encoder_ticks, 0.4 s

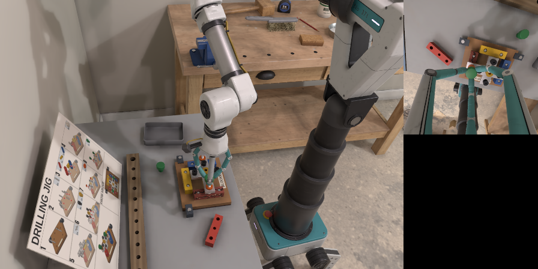R joints 98 10 -127 114 83 -55 -147, 436 55 119, 0 0 -100, -34 -94 0, 22, tips 0 -17 198, 17 9 199, -14 10 199. Torso joints 496. Camera 660 639 944, -21 -67 -72, -97 25 5
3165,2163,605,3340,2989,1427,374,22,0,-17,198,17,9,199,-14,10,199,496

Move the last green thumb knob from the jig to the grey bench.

3090,2070,639,3134,3050,1406,644,7,0,4,191,-16,-7,184,15,-8,185,497
